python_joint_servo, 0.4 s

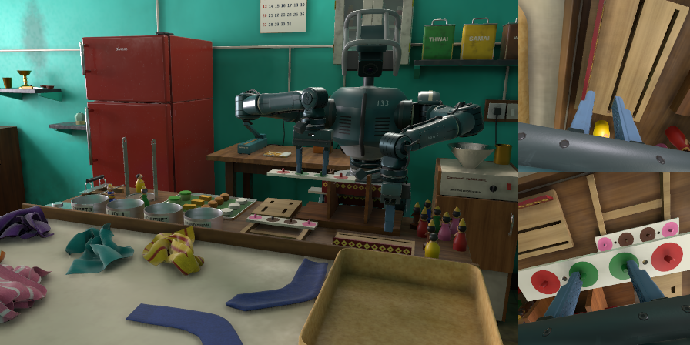R joints 97 29 -86 92 -84 98 -116, 479 -104 194, 1 -1 -100, -1 -100 1, 65. L joints 95 18 -106 60 101 -80 -50, 588 129 88, 0 0 -100, -100 1 0, 26. Torso joints 327. Base. Camera 1738 170 475, -92 -32 -22, -33 94 1
right.servo_j([1.701, 0.504, -1.498, 1.608, -1.462, 1.703, -2.018])
right.gripper.move(0.065)
left.servo_j([1.659, 0.318, -1.846, 1.055, 1.768, -1.394, -0.868])
left.gripper.move(0.026)
torso.move(0.327)
base.move(0.000, 0.000, 0.000)

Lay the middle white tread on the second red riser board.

right.servo_j([1.770, 0.420, -1.454, 1.819, -1.347, 1.718, -1.707])
right.gripper.move(0.055)
left.servo_j([1.658, 0.318, -1.846, 1.056, 1.767, -1.393, -0.868])
base.move(0.000, 0.000, -0.001)
